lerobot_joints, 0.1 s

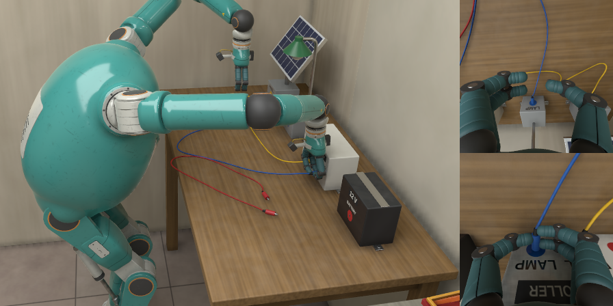R joints 118 56 -101 81 101 -67 -46, 610 -185 35, 10 0 -100, -6 100 0, 5, tips 0 -13 128, 12 8 129, -12 10 130. L joints 143 73 -106 114 -65 77 146, 451 177 173, 1 0 -100, 11 99 0, 26, tips 0 22 130, 12 -21 130, -12 -21 131. Torso joints 399. Base. Camera 8 -1537 952, 21 84 -51, 98 -21 5
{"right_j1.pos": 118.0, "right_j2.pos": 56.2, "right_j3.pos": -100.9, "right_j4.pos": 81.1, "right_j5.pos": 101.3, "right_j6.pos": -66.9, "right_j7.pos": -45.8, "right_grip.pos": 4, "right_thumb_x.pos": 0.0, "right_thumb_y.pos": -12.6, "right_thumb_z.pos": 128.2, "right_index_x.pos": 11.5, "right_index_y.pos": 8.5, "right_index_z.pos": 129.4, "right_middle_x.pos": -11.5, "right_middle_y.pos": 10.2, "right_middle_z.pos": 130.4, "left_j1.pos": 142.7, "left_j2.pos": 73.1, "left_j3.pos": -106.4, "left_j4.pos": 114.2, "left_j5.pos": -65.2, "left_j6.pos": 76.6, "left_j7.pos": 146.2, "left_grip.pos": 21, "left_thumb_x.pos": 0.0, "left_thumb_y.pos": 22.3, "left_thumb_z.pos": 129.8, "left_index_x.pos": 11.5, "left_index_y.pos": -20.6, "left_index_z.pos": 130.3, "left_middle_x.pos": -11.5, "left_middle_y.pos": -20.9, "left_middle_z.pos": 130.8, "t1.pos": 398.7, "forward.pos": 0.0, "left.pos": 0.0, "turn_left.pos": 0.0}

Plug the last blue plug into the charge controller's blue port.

{"right_j1.pos": 117.7, "right_j2.pos": 55.3, "right_j3.pos": -100.6, "right_j4.pos": 78.8, "right_j5.pos": 101.7, "right_j6.pos": -67.1, "right_j7.pos": -47.1, "right_grip.pos": 0, "right_thumb_x.pos": 0.0, "right_thumb_y.pos": 4.4, "right_thumb_z.pos": 116.0, "right_index_x.pos": 11.5, "right_index_y.pos": -6.1, "right_index_z.pos": 120.2, "right_middle_x.pos": -11.5, "right_middle_y.pos": -6.5, "right_middle_z.pos": 120.5, "left_j1.pos": 142.6, "left_j2.pos": 72.9, "left_j3.pos": -106.4, "left_j4.pos": 113.9, "left_j5.pos": -65.2, "left_j6.pos": 76.6, "left_j7.pos": 146.0, "left_grip.pos": 21, "left_thumb_x.pos": 0.0, "left_thumb_y.pos": 22.2, "left_thumb_z.pos": 129.8, "left_index_x.pos": 11.5, "left_index_y.pos": -21.1, "left_index_z.pos": 130.3, "left_middle_x.pos": -11.5, "left_middle_y.pos": -20.7, "left_middle_z.pos": 130.7, "t1.pos": 398.7, "forward.pos": 0.2, "left.pos": 0.0, "turn_left.pos": 0.0}
